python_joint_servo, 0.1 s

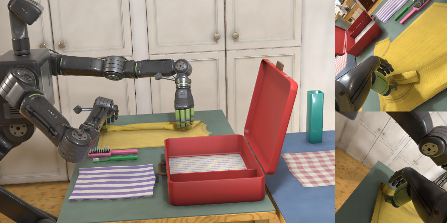R joints 50 37 -70 124 77 -40 -18, 308 65 34, -1 45 -89, 0 89 45, 36, tips 15 21 124, 21 72 126, 4 71 125, -13 71 122, -28 71 110. L joints 83 -6 -55 16 81 -86 -76, 614 16 40, 0 15 -99, 8 98 15, 37, tips 15 -20 124, 21 -72 125, 4 -73 125, -13 -72 122, -28 -71 110. Torso joints 280. Base. Camera 514 -2010 672, 2 96 -28, 100 -4 -5
right.servo_j([0.877, 0.643, -1.227, 2.164, 1.344, -0.692, -0.312])
right.gripper.move(0.036)
right.move_thumb(0.015, 0.021, 0.124)
right.move_index(0.021, 0.072, 0.126)
right.move_middle(0.004, 0.071, 0.125)
right.move_ring(-0.013, 0.071, 0.122)
right.move_little(-0.028, 0.071, 0.110)
left.servo_j([1.443, -0.105, -0.953, 0.286, 1.409, -1.498, -1.322])
left.gripper.move(0.037)
left.move_thumb(0.015, -0.020, 0.124)
left.move_index(0.021, -0.072, 0.125)
left.move_middle(0.004, -0.073, 0.125)
left.move_ring(-0.013, -0.072, 0.122)
left.move_little(-0.028, -0.071, 0.110)
torso.move(0.280)
base.move(0.000, 0.000, 0.000)

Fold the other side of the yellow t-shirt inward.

right.servo_j([0.886, 0.644, -1.228, 2.168, 1.338, -0.707, -0.299])
right.gripper.move(0.037)
right.move_middle(0.004, 0.073, 0.125)
right.move_ring(-0.013, 0.073, 0.122)
right.move_little(-0.027, 0.075, 0.109)
left.servo_j([1.446, -0.116, -0.951, 0.272, 1.407, -1.494, -1.325])
left.move_thumb(0.015, -0.021, 0.124)
left.move_index(0.021, -0.073, 0.125)
left.move_middle(0.004, -0.074, 0.125)
left.move_ring(-0.013, -0.073, 0.122)
left.move_little(-0.028, -0.075, 0.109)
